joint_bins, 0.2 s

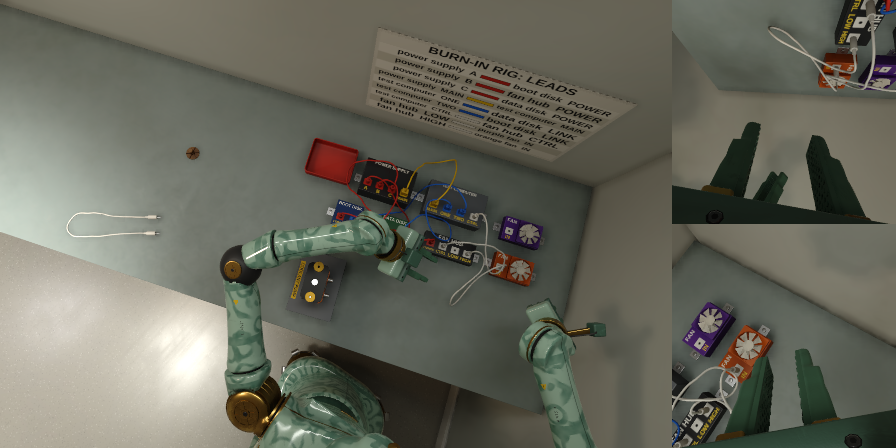R joints 150 24 -117 81 -116 102 -133, 650 -211 275, 49 -29 -82, -51 -86 0, 20. L joints 126 42 -89 89 150 -71 159, 587 79 250, 16 -75 -64, 99 11 11, 40. Torso joints 191. Base. Camera 390 212 1272, 16 10 -98, 56 -83 1

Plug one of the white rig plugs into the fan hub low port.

128 128 128 128 128 128 128 47 129 136 130 132 140 129 139 92 128 128 128 128
